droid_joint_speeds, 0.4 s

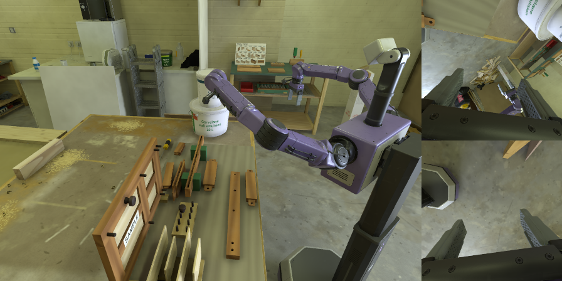R joints 124 27 45 57 97 105 -84, 629 -286 246, 0 0 -100, 92 -38 0, 94. L joints 146 59 49 72 120 102 37, 549 337 406, 24 -66 -71, 78 -31 55, 94. Torso joints 786. Base. Camera -291 1092 866, 69 -52 -51, -60 -80 0

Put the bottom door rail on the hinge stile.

[0.02, 0.01, 0.00, 0.03, 0.00, -0.01, 0.01, 0.00, 0.01, 0.01, 0.00, 0.02, -0.01, 0.00, 0.01, 0.00, 0.000, 0.303, 0.000, -0.004]
